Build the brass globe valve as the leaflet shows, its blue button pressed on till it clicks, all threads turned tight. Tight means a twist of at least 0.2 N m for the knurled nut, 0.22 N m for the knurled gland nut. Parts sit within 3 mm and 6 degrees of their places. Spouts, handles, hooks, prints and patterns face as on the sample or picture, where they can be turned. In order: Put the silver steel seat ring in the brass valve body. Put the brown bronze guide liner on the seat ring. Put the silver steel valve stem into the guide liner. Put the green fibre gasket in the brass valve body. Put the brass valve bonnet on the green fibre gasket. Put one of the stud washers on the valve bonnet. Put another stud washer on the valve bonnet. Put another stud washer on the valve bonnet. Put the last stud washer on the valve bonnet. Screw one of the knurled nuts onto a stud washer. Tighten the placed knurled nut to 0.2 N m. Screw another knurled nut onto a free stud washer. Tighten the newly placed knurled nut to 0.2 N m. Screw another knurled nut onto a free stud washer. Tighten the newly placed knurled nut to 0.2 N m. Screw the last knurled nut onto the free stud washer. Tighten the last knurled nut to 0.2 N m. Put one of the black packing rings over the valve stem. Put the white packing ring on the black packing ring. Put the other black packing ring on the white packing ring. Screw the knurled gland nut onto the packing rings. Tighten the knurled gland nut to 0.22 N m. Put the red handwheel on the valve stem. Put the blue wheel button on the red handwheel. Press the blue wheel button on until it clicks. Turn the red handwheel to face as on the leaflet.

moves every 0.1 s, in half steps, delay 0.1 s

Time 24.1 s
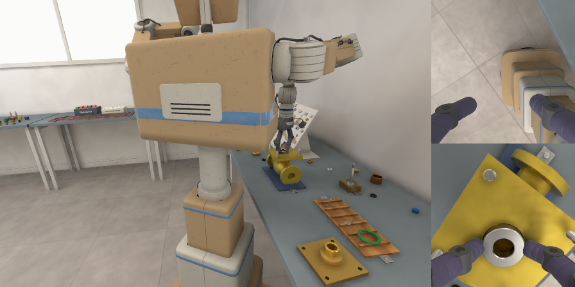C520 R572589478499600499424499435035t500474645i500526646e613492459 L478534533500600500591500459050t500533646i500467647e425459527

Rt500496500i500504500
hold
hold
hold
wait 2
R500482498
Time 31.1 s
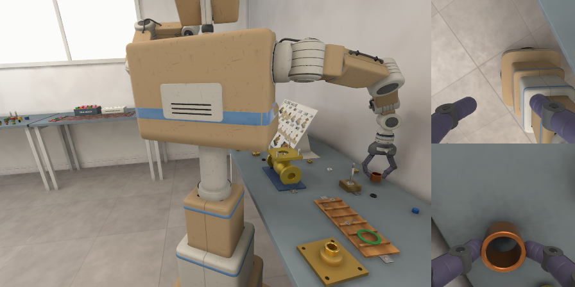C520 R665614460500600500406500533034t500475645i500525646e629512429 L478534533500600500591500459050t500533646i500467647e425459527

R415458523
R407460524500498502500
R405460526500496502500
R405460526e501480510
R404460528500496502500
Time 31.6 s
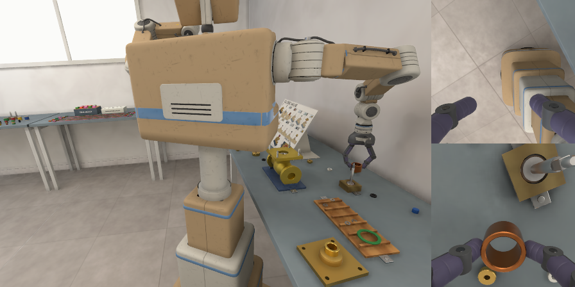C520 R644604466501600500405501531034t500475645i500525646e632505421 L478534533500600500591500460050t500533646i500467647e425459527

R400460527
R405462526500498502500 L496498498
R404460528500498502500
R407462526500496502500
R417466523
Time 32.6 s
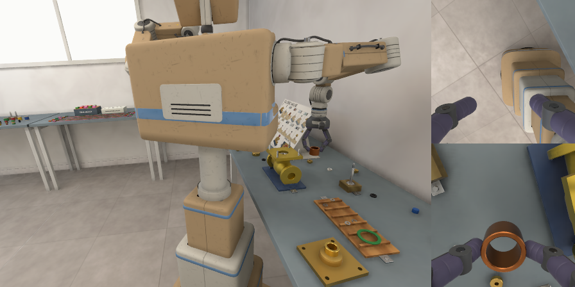C520 R606589477500600500404500527034t500475645i500525646e629497435 L478534533500600500591500459050t500533646i500467647e425459527

hold
hold
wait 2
R498498500
hold
hold
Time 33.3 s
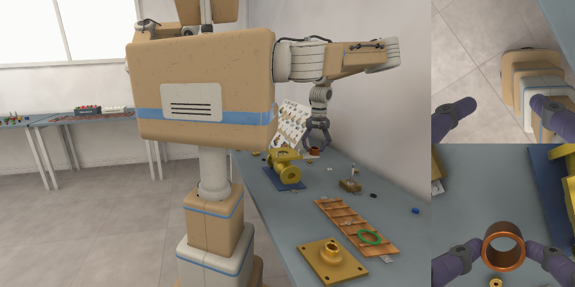C520 R606590477500600500404500527034t500475645i500525646e629497435 L478534533500600500591500459050t500533646i500467647e425459527

R498496498
hold
B500501497
B502503489
B505505478
B509508466
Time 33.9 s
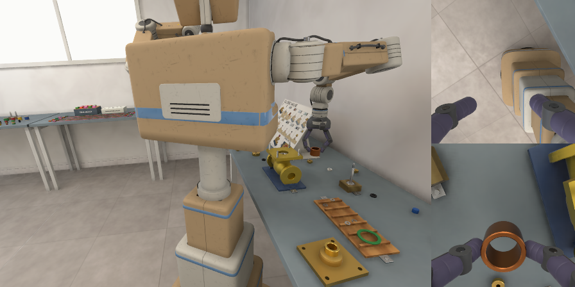C520 R606590476500600500404500529034t500475645i500525646e628497434 L480534534500600500591500458050t500533646i500467647e426459528

B511511455
B514514445
B516516437
B517517430
B519518424
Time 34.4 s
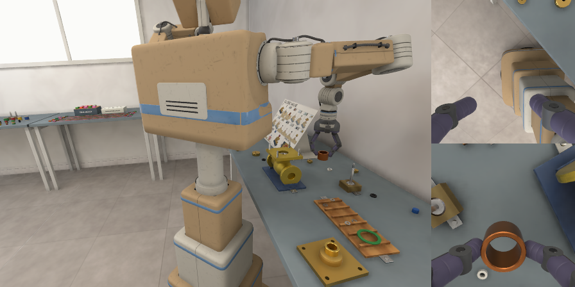C520 R609590465500600500410500544034t500475645i500525646e624497419 L494534543500600500582500443050t500533646i500467647e441459547

B519519423
B520519420
B520519422
B520519423
B518517428
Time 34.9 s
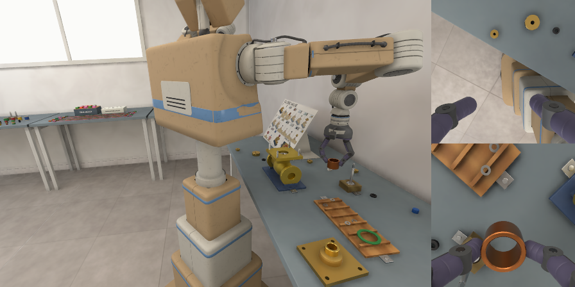C520 R610590444500600500427500568034t500475645i500525646e611497396 L522534553500600500563500422050t500533646i500467647e472459571

B516516433
B514514441
B512512451
B510510460
B507507473
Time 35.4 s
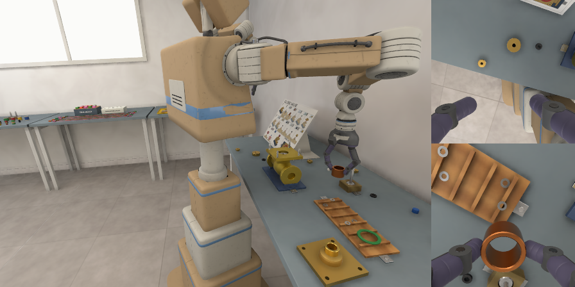C520 R606590427500600500446500584034t500475645i500525646e596497381 L547534554500600500542500409050t500533646i500467647e501459584

B504504484
hold
hold
hold
hold
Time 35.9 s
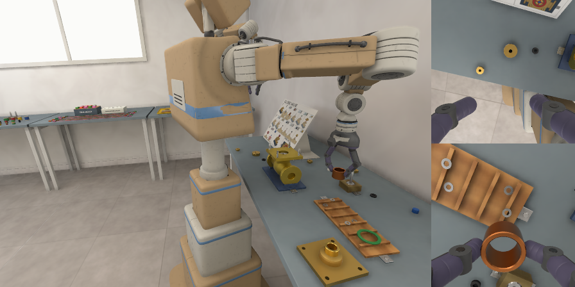C520 R605590425500600500449500586034t500475645i500525646e592497378 L551534554500600500538500407050t500533646i500467647e508459586

hold
R496478504e502482504
R491460511e503466512
R476454534e509458531
R461458558500498500500e514460554
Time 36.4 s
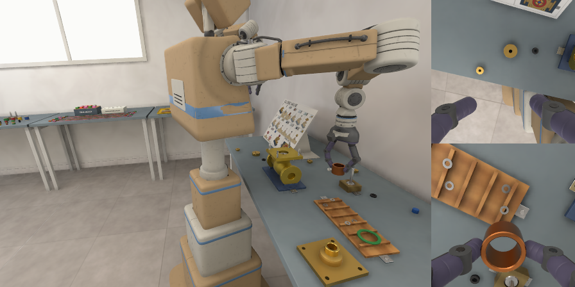C520 R604585426500600500449500586034t500475645i500525646e592494379 L551534554500600500538500407050t500533646i500467647e508459586

R451462579e518466574
R444468590e516466590
R441470592500498502500e509462600
R439470594
R442470590500498500500
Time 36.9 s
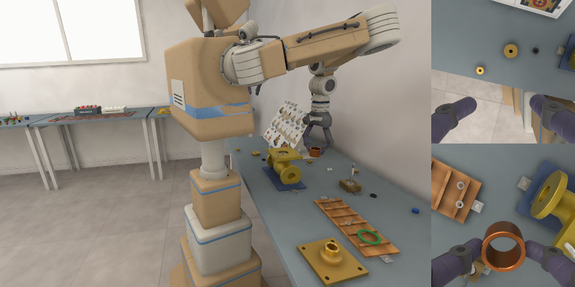C520 R590576448500600499448501585034t500475645i500525646e596483399 L551534554500600500538500408050t500533646i500467647e508459585

R442470590502498500500
R441470592502498500500
R444474586500498502500e476476592
R452484571e469470581
R464498554502498500500e475486560
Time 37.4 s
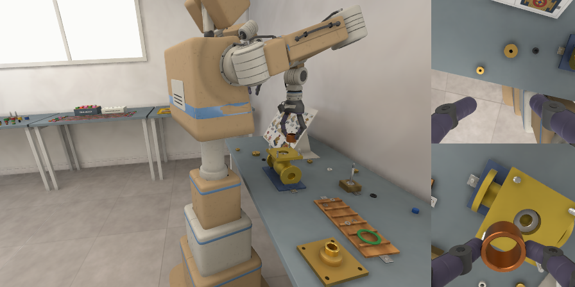C520 R576570473500600499446501584034t500475645i500525646e592478425 L551534554500600500538500407050t500533646i500467647e508459585

R479516530
R491524511
R498518500
hold
hold
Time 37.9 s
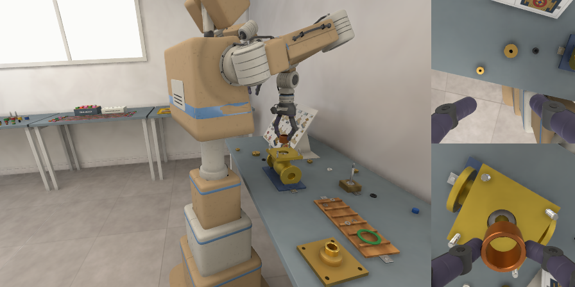C520 R572574479500600500446500584034t500475645i500525646e589479435 L551534554500600500538500407050t500533646i500467647e508459585

hold
hold
hold
R501496494
hold
hold
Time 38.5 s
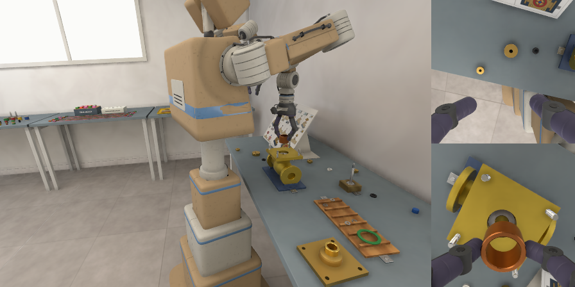C520 R572574478500600500446500584034t500475645i500525646e589479434 L551534554500600500538500408050t500533646i500467647e508459586

R498498498
hold
R498500498
R498516498
R498534498
R498544496
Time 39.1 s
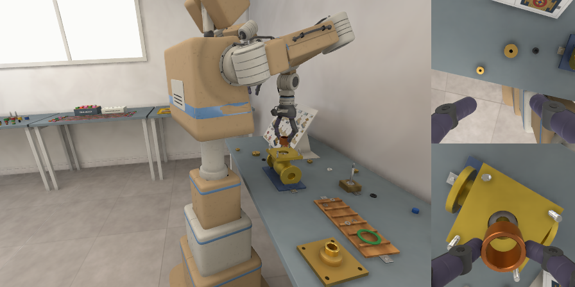C520 R572577478500600500446500584034t500475645i500525646e589480434 L551534554500600500538500407050t500533646i500467647e508459586

R498546496
R498534498
R498520498
R498514498
R496514498
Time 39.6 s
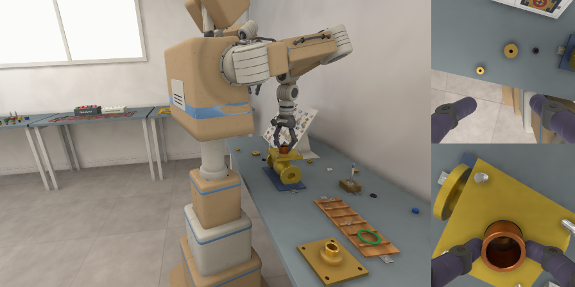C520 R572587478500600500446500584034t500475645i500525646e590488436 L551534554500600500538500407050t500533646i500467647e508459586

R498508498
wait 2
R498498496
Rt500521493i500470488
Rt500507498i500489497
Rt500499500i500501500
Rt500497500i500503500
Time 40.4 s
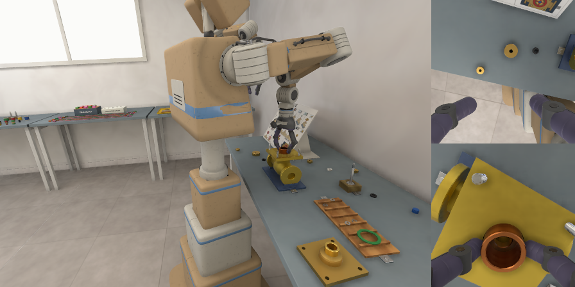C520 R572588478500600500446500584035t500474646i500526646e590490437 L551534554500600500538500408050t500533646i500467647e508459586

Rt500495500i500504500
Rt500495500i500505500
hold
R498498498i500502500
hold
hold
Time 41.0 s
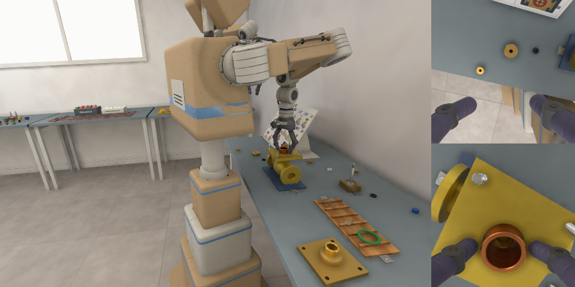C520 R572588478500600500446500584048t500468646i500532646e590490437 L551534554500600500538500407050t500533646i500467647e508459586

R498480498
R502462496t500505500i500494500
R517448490t500502500i500497500
R534446482500498500500t500511498i500484496e504456468
R558462468500496500500t500504500i500495500
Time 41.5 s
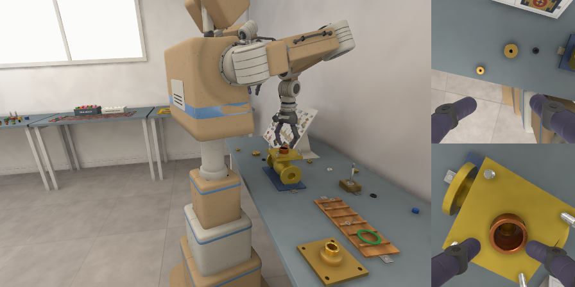C520 R575581477500600500446500584041t500471646i500528646e591485434 L551534554500600500538500407050t500533646i500467647e508459586

R577486460500494500500t500503501i500497501
R592502454500494500500t500502501i500500502
R594508454500494500500t500508498i500488497
R594510454t500503500i500498500
R592510454500496498500t500508498i500489497
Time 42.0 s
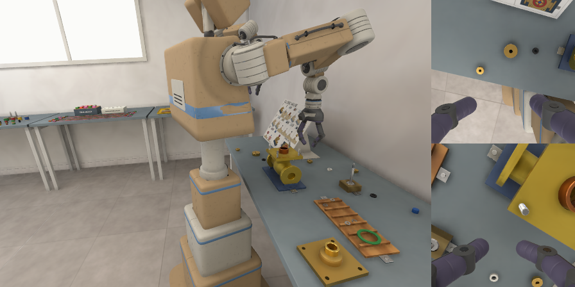C520 R597579467499600500441499581020t500480645i500517645e594482421 L551534554500600500538500408050t500533646i500467647e508459586

R594508454500494498500t500498502i500505502
R592508454500494498500t500497501
R594508454500494498500
R591510456500494498500e506534505
R577516462498494498500i500501500e504540515
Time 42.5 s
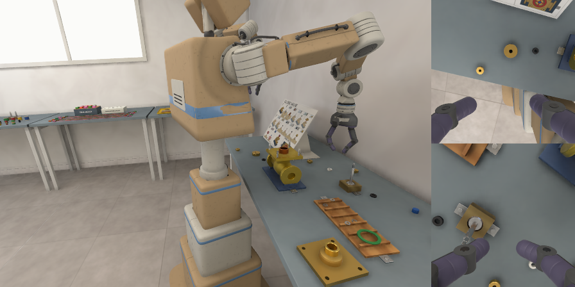C520 R622582455499600500437499578025t500479646i500520647e596485414 L551534554500600500538500407050t500533646i500467647e508459586

R558526470498496498500e504540519
R530530485500496498500e502538518
R511530493e500536514
R500516498e503522508
R496504500e501510506
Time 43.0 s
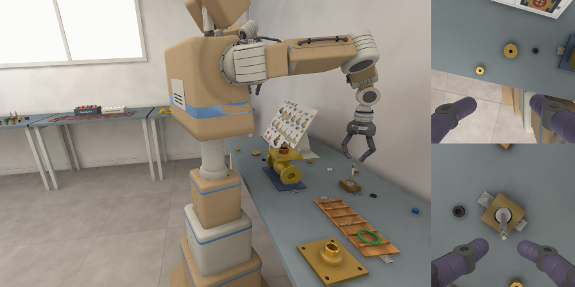C520 R634590450499600500435500576026t500478646i500521647e597494416 L551534554500600500538500407050t500533646i500467647e508459586

Re499504506
hold
R496500500
R496514500
R496532498
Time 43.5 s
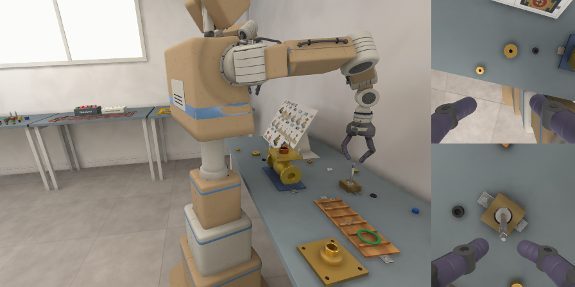C520 R633590450500600500435500576026t500478646i500521647e597495416 L551534554500600500538500407050t500533646i500467647e508459586

R494546497
R494550497
R494540499
R496522500
R498508500
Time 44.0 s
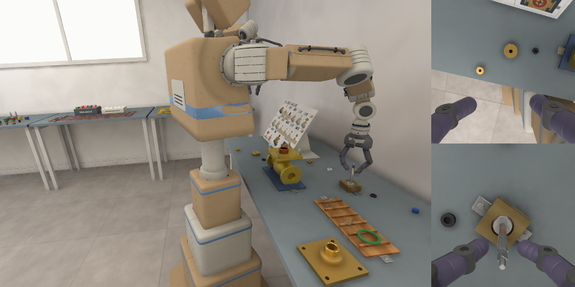C520 R633601450499600500435500576026t500478646i500521647e596503419 L551534554500600500538500407050t500533646i500467647e508459586

hold
hold
Rt500505500i500495500
hold
Rt500505500i500495500
Rt500505500i500495500
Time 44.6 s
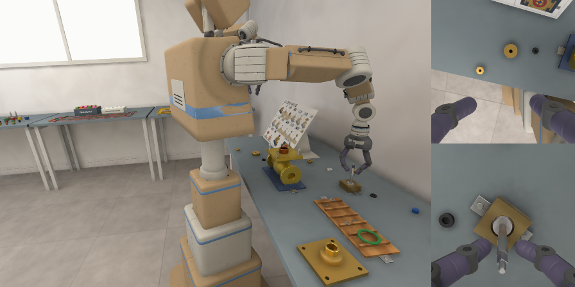C520 R633602450500600500435500576022t500481646i500519647e596504419 L551534554500600500538500407050t500533646i500467647e508459586

Rt500505500i500495500
Rt500505500i500495500
Rt500505500i500495500
Rt500500499i500494500
Rt500509496i500486494
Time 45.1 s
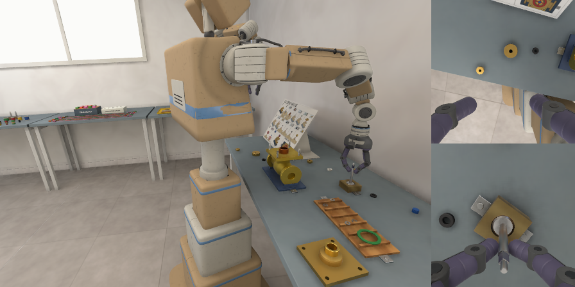C520 R633602450500600500435500576008t500488646i500512647e596504419 L551534554500600500538500407050t500533646i500467647e508459586

Rt500519490i500473484
R496498498t500527485i500465476
hold
Rt500526485
Ri500465477
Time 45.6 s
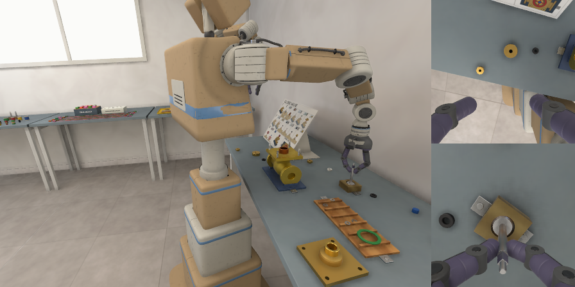C520 R633603450500600500435500576003t500490645i500509646e596504419 L551534554500600500538500407050t500533646i500467647e508459586

hold
hold
hold
R494496499
hold
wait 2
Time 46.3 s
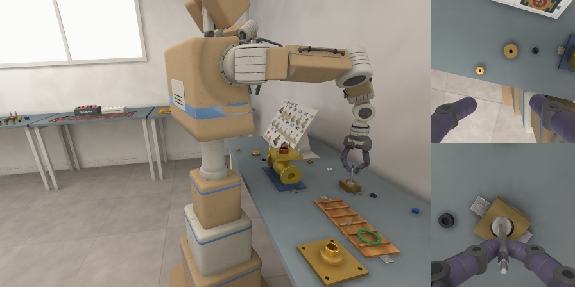C520 R633603450500600500435500576003t500490645i500509646e596504419 L551534554500600500538500407050t500533646i500467647e508459586

R496482498
R496470498
R496464500
R494460499
R496444498
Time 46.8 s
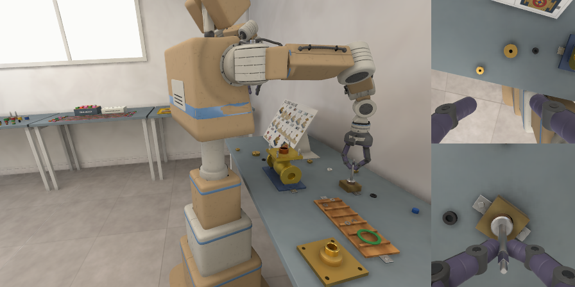C520 R633599450500600500435500576003t500490645i500509646e597501417 L551534554500600500538500407050t500533646i500467647e508459586

R492428501
R473424509
R452428519
R428436530
R411448538e494462497
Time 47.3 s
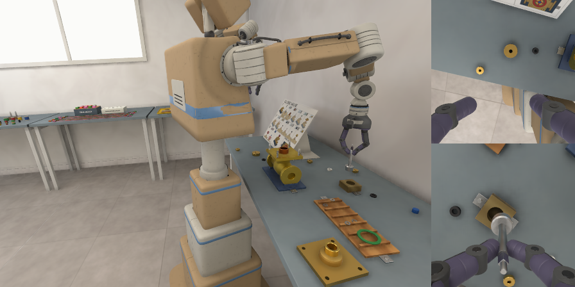C520 R628582452500600500435500576003t500490645i500509646e597490412 L551534554500600500538500407050t500533646i500467647e508459586

R405454542e492462513
R403454543e489458523
R403456543e487460529
R403456543e482456536
R400456545e481460542
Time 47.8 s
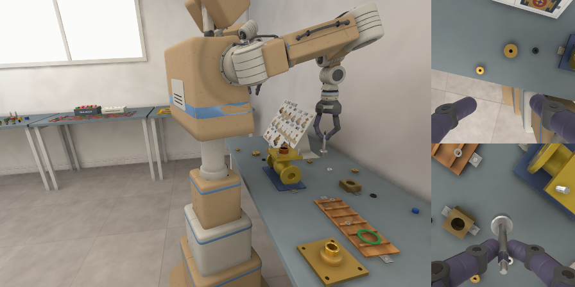C520 R605569463501600500435501576003t500490645i500509646e594479414 L551534554500600500538500408050t500533646i500467647e508459586

R403456543e481468544
R405456544e479470548
R409460540e468458549
R424474532e471468545
R441492524e482490536
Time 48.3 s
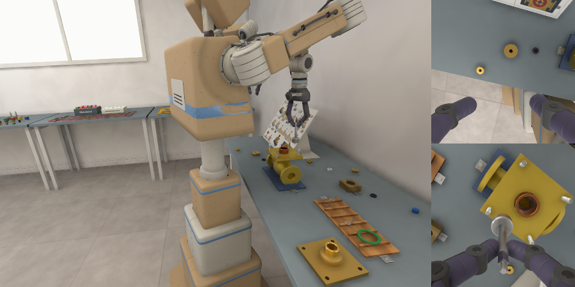C520 R580558475501600500435500576003t500490645i500509646e588468426 L551534554500600500538500407050t500533646i500467647e508459586

R466510514
R485522504
R494516497
hold
R498498498
